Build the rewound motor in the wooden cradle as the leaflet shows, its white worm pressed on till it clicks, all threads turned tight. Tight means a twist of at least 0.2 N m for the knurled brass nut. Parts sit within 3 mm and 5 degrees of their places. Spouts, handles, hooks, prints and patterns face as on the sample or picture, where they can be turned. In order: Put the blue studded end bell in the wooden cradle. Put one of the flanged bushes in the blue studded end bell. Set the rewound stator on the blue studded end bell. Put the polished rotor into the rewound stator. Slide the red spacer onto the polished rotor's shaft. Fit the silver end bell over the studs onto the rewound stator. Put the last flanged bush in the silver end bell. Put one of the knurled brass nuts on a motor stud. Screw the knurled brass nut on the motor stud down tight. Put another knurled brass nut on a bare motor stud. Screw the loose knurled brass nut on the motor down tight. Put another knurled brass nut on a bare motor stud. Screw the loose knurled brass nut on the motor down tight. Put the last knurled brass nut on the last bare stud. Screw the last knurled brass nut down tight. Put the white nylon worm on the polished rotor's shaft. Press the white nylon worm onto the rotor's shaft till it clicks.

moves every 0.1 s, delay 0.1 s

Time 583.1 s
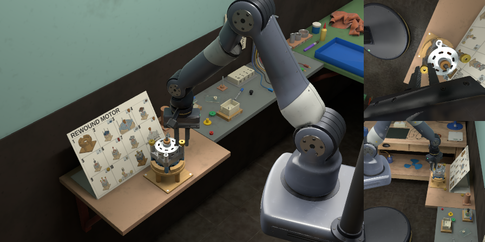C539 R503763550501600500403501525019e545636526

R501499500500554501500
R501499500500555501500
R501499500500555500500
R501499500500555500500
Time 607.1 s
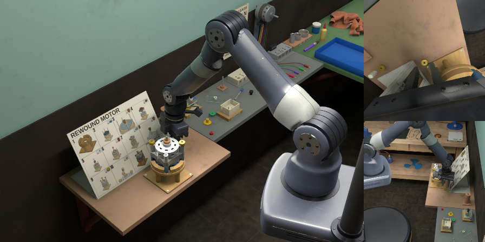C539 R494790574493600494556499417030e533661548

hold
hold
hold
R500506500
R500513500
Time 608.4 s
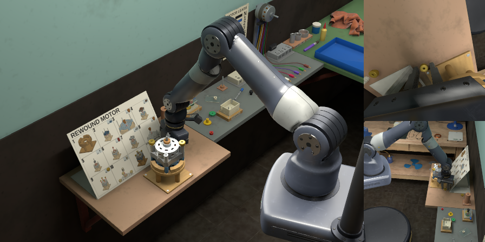C539 R494797573493600494556499417025e531666549

R501499500
hold
R501499500500500501492
hold
R501499499500500500500
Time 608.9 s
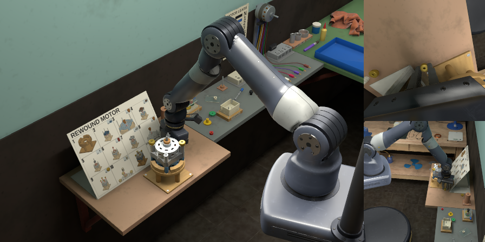C539 R494797574493600494556499417019e531665550

hold
hold
R500494500
R500487501
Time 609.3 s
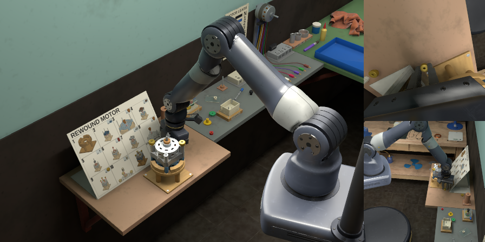C539 R494797573493600494556499417019e531665549

R501482503
R501477505500499500500
R501465506
R501453506500499500500
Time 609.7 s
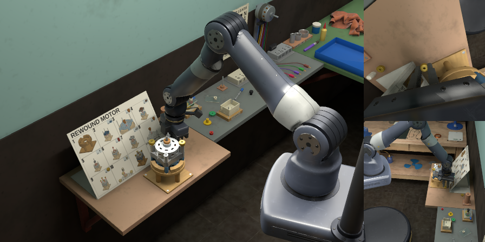C539 R494788575493600494557499418019e535658547

R501447503500499500500
R501447498500498500500
R499450488
R498453478499499500500
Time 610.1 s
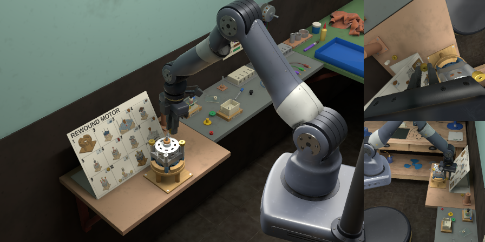C539 R494765575493600495558500419019e543644539

R496463466499498500500
R495471457
R494480451500499500500
R495490450500499500500
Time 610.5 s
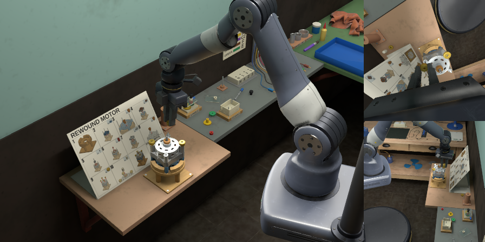C539 R492750560493600494560500420019e548634526

R495502452499498500500
R495512458499498500500
R497519474
R499520488500499501500
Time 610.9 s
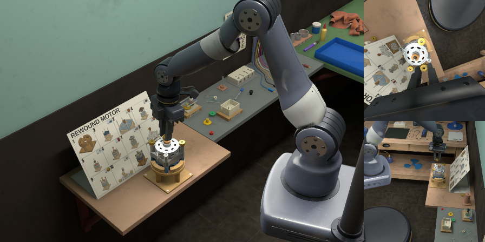C539 R490753540494600494562499421019e546633519

R501513497
R501505499
hold
hold
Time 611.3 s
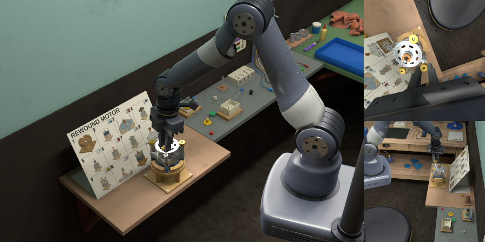C539 R490758539493600494562500422019e544635520

hold
R501501501
R502504501
R502506500
R501506500
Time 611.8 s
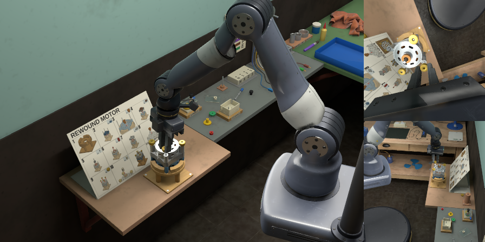C539 R490759539493600494562500422019e543636520

R501505500
R501504500
R501503500
hold
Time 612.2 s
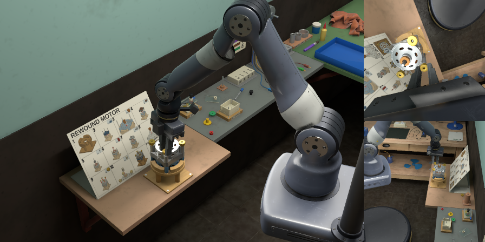C539 R490761539493600494562500422019e542636521

R500501500
hold
hold
R500501500500500500512
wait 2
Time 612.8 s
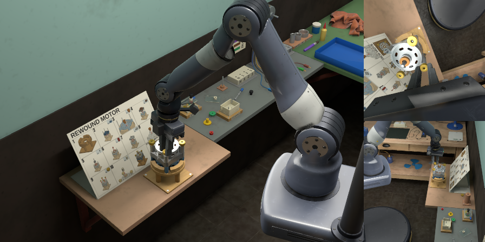C539 R490762539493600494562500422027e542637521

hold
R501499500501500499500
R502500500502500496500
R502501501503500495500
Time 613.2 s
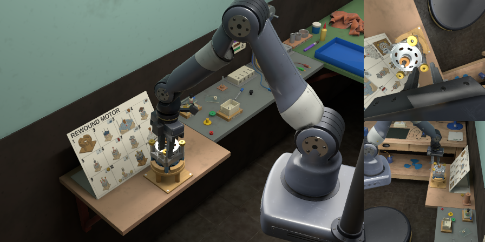C539 R490762539494600495562499422030e541637521

R501501501504500496500
R501500501503500497500
hold
hold
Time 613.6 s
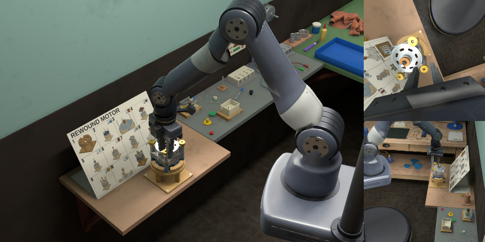C539 R490762539500600499562499422030e539638520

hold
R501500500500500500480
hold
hold
hold
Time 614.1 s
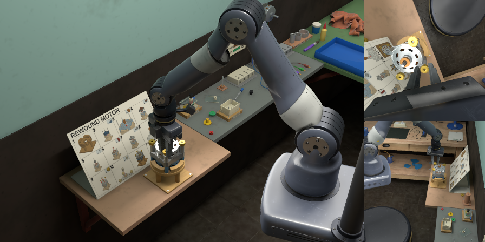C539 R491763539501600499562499422019e539638520

hold
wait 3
R501499500500522500500
R501499500500544500500
R500499500500552500500
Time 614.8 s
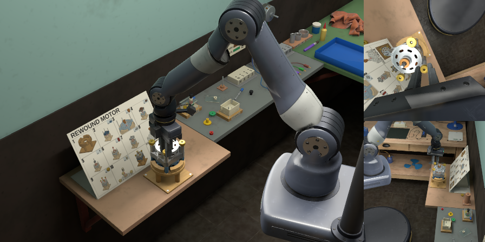C539 R491763539501600499543499410019e539638520

R500499500500553500500
R500499500500552500500
R500499501500552500500
R500499501500553500500
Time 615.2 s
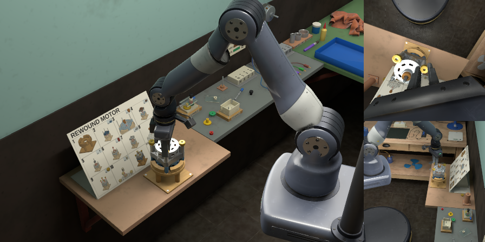C539 R491763539501600500466500406019e539638519

R500499501500552500500
R501499501500552500500
R501499501500553500500
R501499501500553500500
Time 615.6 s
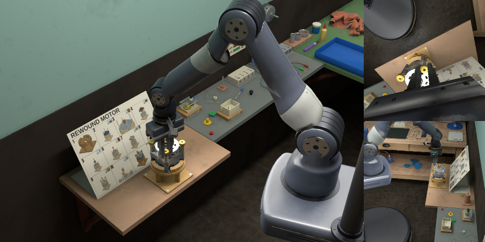C539 R491763539501600500409501459019e539638519

R501499501500552500500
R501499501500553500500
R501499501500553500500
R501499501500552500500
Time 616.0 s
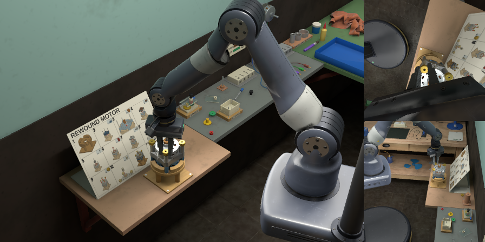C539 R490763539501600500404501528019e539638519

R501499501500552500500
R501499501500552500500
R501499501500553500500
R502499501500553500500
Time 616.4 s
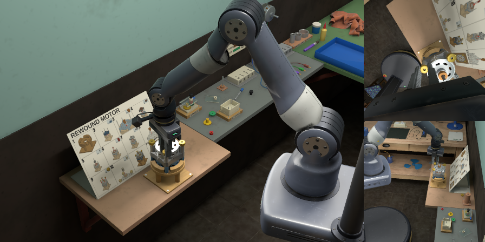C539 R490763539501600500461500592019e539638519

R502499501500549500510
R502499500500531500508
hold
hold
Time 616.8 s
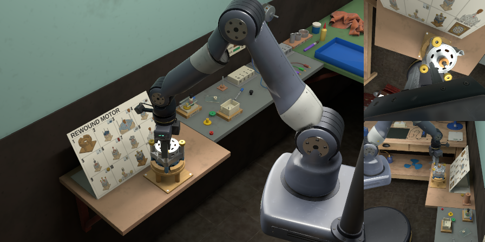C539 R491763539501600500517500598027e539638519

hold
hold
R501500500500477500500
R500500501500454500500
R500500501500445500500
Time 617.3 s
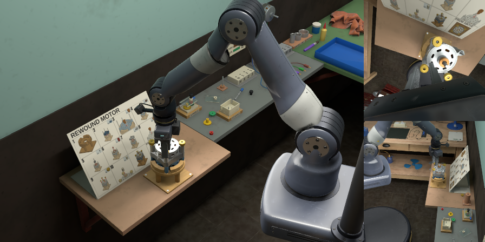C539 R491763539501600500494500600027e539638519

R501499500500445500500
R501499500500445500500
R501499500500445500500
R501500500500445500500
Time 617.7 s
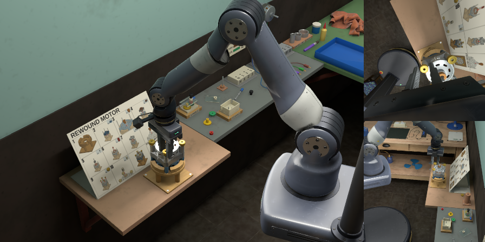C539 R491763539501600500429501570027e539638519

R501500500500445500500
R501499500500445500500
R501499500500445500500
R500499500500445500500
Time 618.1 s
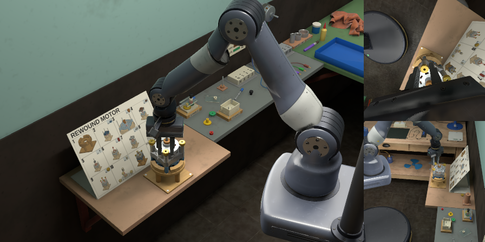C539 R491763539501600500401501484027e539638519

R500500500500445500500
R501500500500445500500
R501499500500446500500
R501499500500446500500
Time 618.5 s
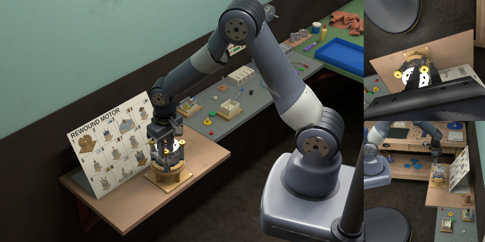C539 R491763539500600500447500415027e539638519

R501499500500445500500
R501500500500445500500
R500500500500445500500
R500499500500445500500
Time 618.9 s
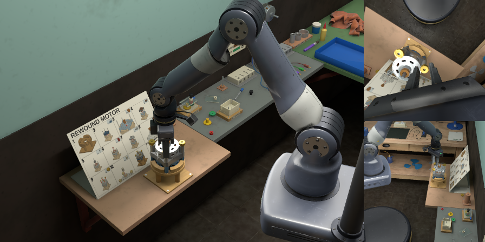C539 R491763539500600500527499404027e539638520

R501499500500445500500
R501499500500445500500
R501500500500445500500
R501500500500445500500
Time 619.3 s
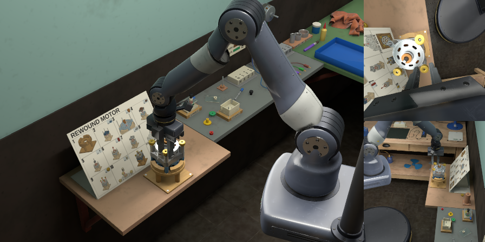C539 R490763539501600499584499446027e539638520

R501499500500446500500
R501499500500444500500
R501499500500445501500
R501500500500446501500
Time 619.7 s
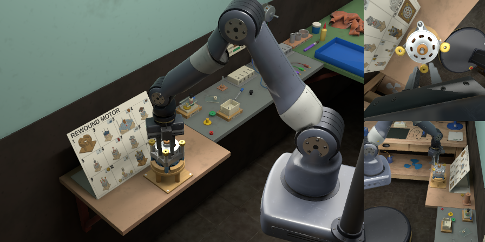C539 R491763539502600499593499537027e539638520

R501500500500449500500
R501499500500468500500
R500499500500489500500
hold
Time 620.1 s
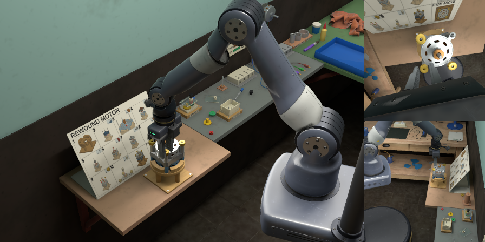C539 R491763539501600499557500582027e539638519

R501500500500500500483
hold
hold
hold
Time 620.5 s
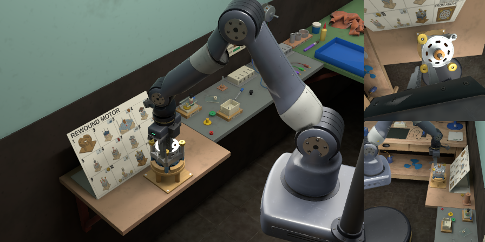C539 R491763539502600500556499583019e539638519

hold
hold
R501499501500524500500
R501499501500547500500
R501499501500554500500
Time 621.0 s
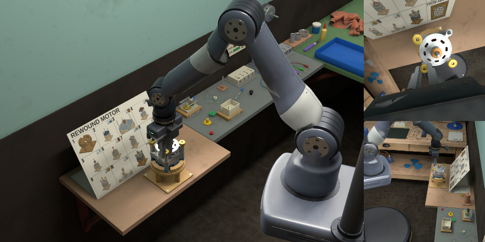C539 R491763539501600499581499559018e539638520

R501499501500555500500
R501499501500555500500
R501499501500555500500
R501499501500555500500
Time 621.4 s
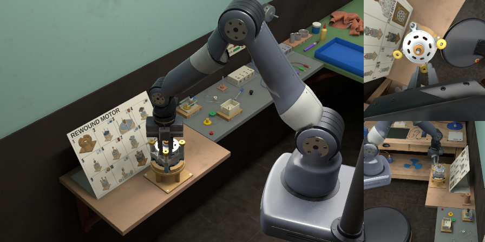C539 R490763539501600499598499479018e539638520

R501499501500554500500
R501499501500555500500
R501499501500556500500
R501499501500556500500
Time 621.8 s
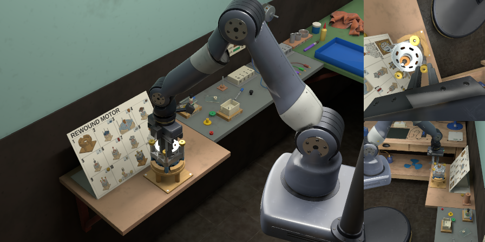C539 R490763539500600499551499414018e539638520

R501499501500555500500
R501499501500555500500
R501499501500556500500
R501499500500556500500
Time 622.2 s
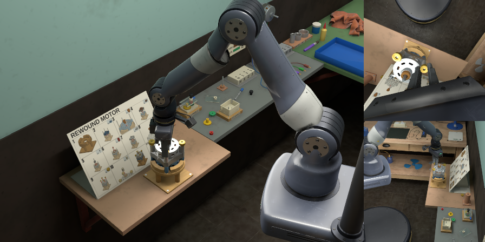C539 R490763539500600500470500405018e539638519

R501499500500555500500
R501499500500556500500
R501499500500556500500
R501499500500555500500
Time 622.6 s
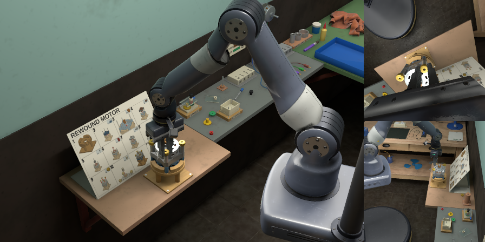C539 R490763539501600500409501459018e539638519

R501499500500554500500
R501499500500555500500
R501499500500555500500
R501499500500555500500
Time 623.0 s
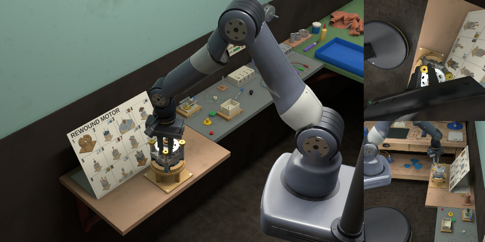C539 R491763539501600501408501540018e539638519

R501499500500555500500
R501499500500555500500
R501499500500556500500
R501499500500555500500
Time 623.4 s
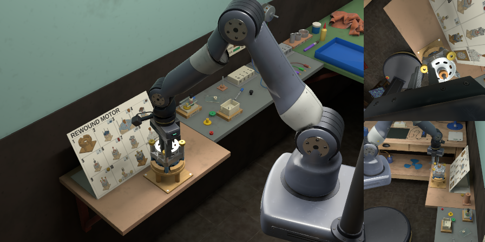C539 R491763539502600500468500595018e539638519

R501499500500551500510
R501499500500532500509
R501499500500511500500
hold
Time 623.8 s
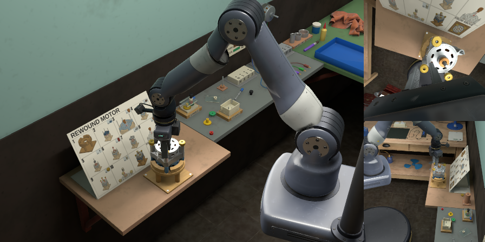C539 R491763539502600500517500599027e539638519

hold
hold
R500500500500477500500
R500500500500454500500
R501499500500445500500
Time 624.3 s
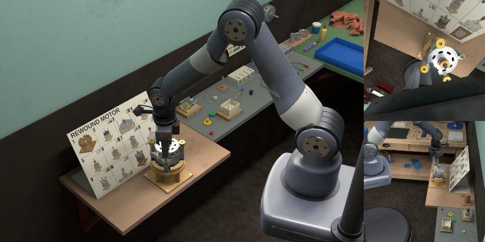C539 R490763539502600500483500599027e539638519

R501499500500445501500
R501499501500445501500
R501500501500445500500
R501500500500444500500
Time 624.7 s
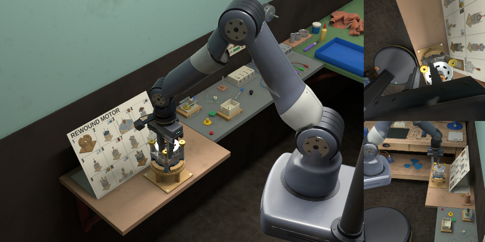C539 R491763539501600500416500554027e539638519

R501499500500444500500
R501499500500445500500
R501500500500445500500
R500500500500445500500
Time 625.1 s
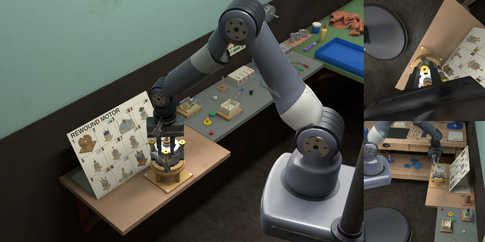C539 R491763539500600500401500483027e539638519

R500499500500445500500
R501499500500445500500
R501499500500444500500
R501499500500445500500
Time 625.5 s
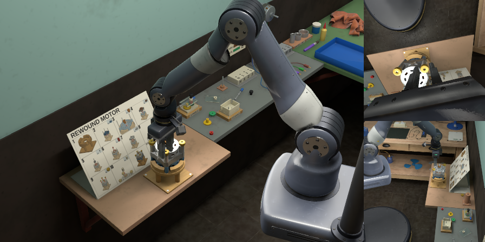C539 R491763539500600500456500410027e539638520

R501500500500445500500
R501500500500445500500
R501499500500445500500
R501499500500445500500
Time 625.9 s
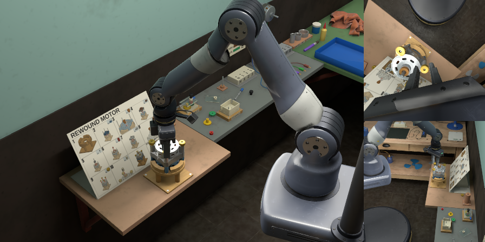C539 R491763539501600499537499407027e539638520

R500499500500445500500
R500500500500445500500
R501500500500445501500
R501499500500445501500
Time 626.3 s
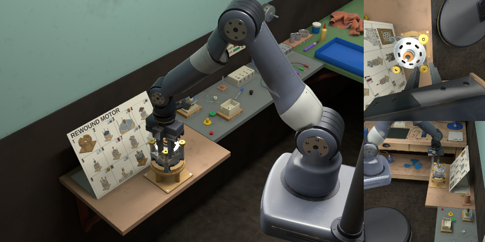C539 R490763539501600499594499465027e539638520

R501499500500445500500
R501500500500445500500
R501500500500445500500
R501499500500445500500
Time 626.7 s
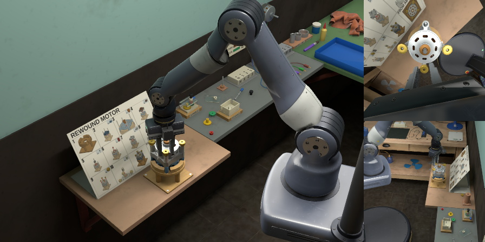C539 R491763539502600499588499547027e539638520

R501499500500449501500
R501499500500469501500
hold
R500500500500499500500
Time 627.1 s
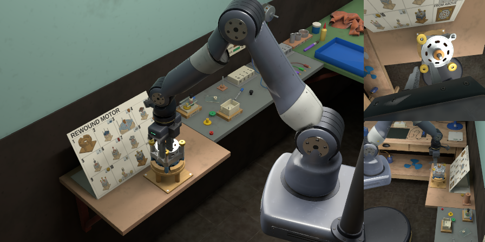C539 R491763539501600499556500583027e539638520

R500500500500500500482
hold
R501499500
hold
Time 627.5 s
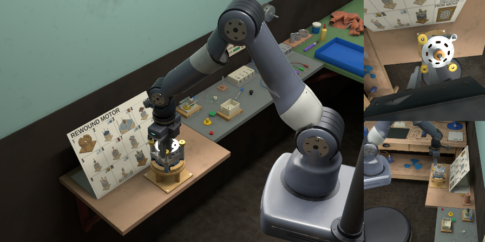C539 R490763539501600499556500583019e539638520

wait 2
R501499500500523500500
R501499500500547500500
R501499500500555500500
R501499500500554500500
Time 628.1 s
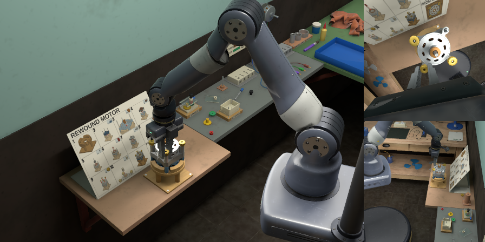C539 R490763539501600499586499550019e539638520

R501499500500555500500
R501499500500555500500
R501499500500556500500
R501499500500556500500
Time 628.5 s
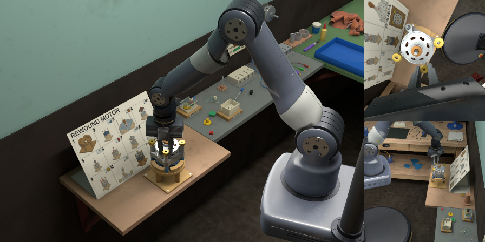C539 R491763539501600499595499470019e539638520

R501499500500555500500
R501499500500555500500
R501499500500555500500
R501499500500556500500
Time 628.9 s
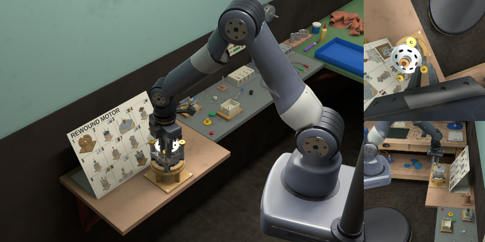C539 R491763539500600500541499409019e539638520

R501499500500555500500
R501499500500555500500
R501499500500555500500
R501499501500555500500
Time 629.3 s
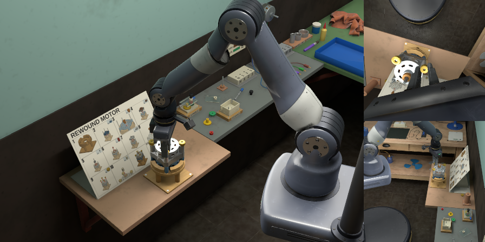C539 R491763539500600500460500409019e539638519

R501499501500554500500
R501499501500555500500
R501499501500555500500
R501499501500556500500
